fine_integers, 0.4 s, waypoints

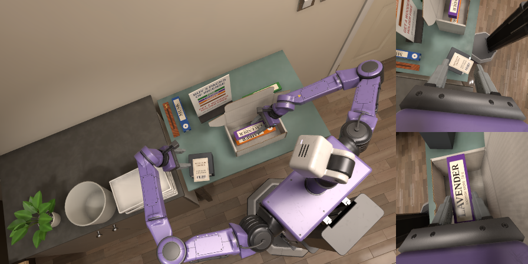R 408 -108 121, 23 59 -78, 93 -36 0, 43. L 476 257 305, -19 -50 -85, -93 36 0, 57. Base. Camera 88 268 1488, 34 -10 -93, -65 -74 -16
40821,-10838,12114,-21855,-14966,-7762,4318,47552,25676,30468,14994,-21822,4326,5727,0,0,0

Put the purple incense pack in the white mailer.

40826,-10900,5549,-21862,-14955,-7766,4200,47616,25672,30445,14999,-21819,4322,5727,0,0,2
